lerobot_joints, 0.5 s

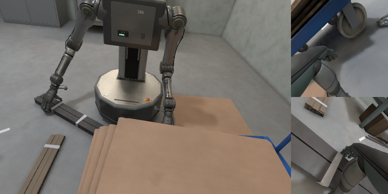R joints -29 31 67 40 -14 -2, 147 -625 36, -14 -2 -99, 91 -39 -12, 114, tips 18 -20 143, 25 132 144, 5 132 145, -15 133 140, -33 130 118. L joints -20 3 93 7 -35 -9, 372 308 99, 4 4 -100, -100 0 -4, 114, tips 18 20 143, 25 -132 144, 5 -132 145, -15 -133 141, -33 -130 117. Torso joints 328. Camera 1204 98 1125, -77 3 -63, -5 99 12
{"right_j1.pos": -28.6, "right_j2.pos": 31.0, "right_j3.pos": 66.6, "right_j4.pos": 39.7, "right_j5.pos": -14.1, "right_j6.pos": -1.9, "right_grip.pos": 100, "right_thumb_x.pos": 17.9, "right_thumb_y.pos": -20.2, "right_thumb_z.pos": 142.6, "right_index_x.pos": 24.9, "right_index_y.pos": 131.5, "right_index_z.pos": 144.2, "right_middle_x.pos": 4.9, "right_middle_y.pos": 131.8, "right_middle_z.pos": 145.3, "right_ring_x.pos": -15.0, "right_ring_y.pos": 133.0, "right_ring_z.pos": 140.1, "right_little_x.pos": -33.5, "right_little_y.pos": 130.1, "right_little_z.pos": 117.7, "left_j1.pos": -20.4, "left_j2.pos": 2.7, "left_j3.pos": 93.1, "left_j4.pos": 6.9, "left_j5.pos": -34.5, "left_j6.pos": -8.5, "left_grip.pos": 100, "left_thumb_x.pos": 17.8, "left_thumb_y.pos": 20.4, "left_thumb_z.pos": 142.7, "left_index_x.pos": 25.0, "left_index_y.pos": -131.5, "left_index_z.pos": 144.3, "left_middle_x.pos": 4.8, "left_middle_y.pos": -132.1, "left_middle_z.pos": 144.8, "left_ring_x.pos": -14.9, "left_ring_y.pos": -132.8, "left_ring_z.pos": 140.5, "left_little_x.pos": -33.2, "left_little_y.pos": -130.0, "left_little_z.pos": 117.4, "t1.pos": 328.0}

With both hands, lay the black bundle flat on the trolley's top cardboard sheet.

{"right_j1.pos": -26.7, "right_j2.pos": 35.0, "right_j3.pos": 56.1, "right_j4.pos": 75.2, "right_j5.pos": -11.0, "right_j6.pos": -36.0, "right_grip.pos": 100, "right_thumb_x.pos": 17.9, "right_thumb_y.pos": -20.7, "right_thumb_z.pos": 142.1, "right_index_x.pos": 24.9, "right_index_y.pos": 131.7, "right_index_z.pos": 144.1, "right_middle_x.pos": 5.1, "right_middle_y.pos": 131.7, "right_middle_z.pos": 144.9, "right_ring_x.pos": -15.0, "right_ring_y.pos": 132.9, "right_ring_z.pos": 140.1, "right_little_x.pos": -33.6, "right_little_y.pos": 129.4, "right_little_z.pos": 117.4, "left_j1.pos": -20.4, "left_j2.pos": 2.7, "left_j3.pos": 93.1, "left_j4.pos": 6.9, "left_j5.pos": -34.5, "left_j6.pos": -8.5, "left_grip.pos": 100, "left_thumb_x.pos": 17.9, "left_thumb_y.pos": 19.7, "left_thumb_z.pos": 142.8, "left_index_x.pos": 25.0, "left_index_y.pos": -132.2, "left_index_z.pos": 143.7, "left_middle_x.pos": 4.8, "left_middle_y.pos": -132.3, "left_middle_z.pos": 144.7, "left_ring_x.pos": -15.0, "left_ring_y.pos": -133.0, "left_ring_z.pos": 140.7, "left_little_x.pos": -33.4, "left_little_y.pos": -130.6, "left_little_z.pos": 117.1, "t1.pos": 328.0}
